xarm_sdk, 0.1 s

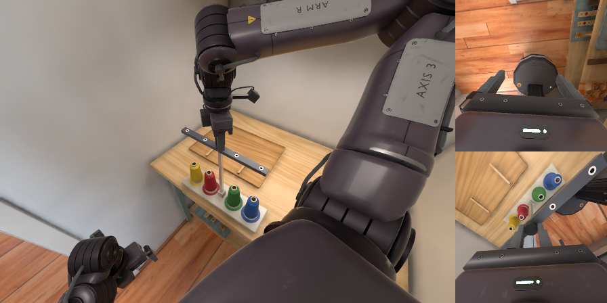R 395 -289 1134, 0 0 -100, -87 48 0, 27. L 365 84 862, 0 0 -100, 0 -100 0, 110. Base. Head -43 45. Camera 113 -58 1466, 51 -48 -71, -68 -73 0
right.set_servo_cartesian([394.6, -288.5, 1134.4, 179.9, 0.2, -119.0])
right.set_gripper_position(208)
left.set_servo_cartesian([364.7, 84.1, 862.0, -179.9, 0.1, 0.0])
left.set_gripper_position(850)
base.move(0.0, 0.0, 0.0)
head.move(-43.1, 45.1)

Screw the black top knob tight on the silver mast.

right.set_servo_cartesian([394.6, -288.1, 1134.5, 179.8, 0.1, -119.1])
right.set_gripper_position(386)
left.set_servo_cartesian([364.7, 84.3, 861.9, -179.9, 0.1, 0.0])
base.move(0.1, 0.2, 0.0)
head.move(-42.9, 45.0)
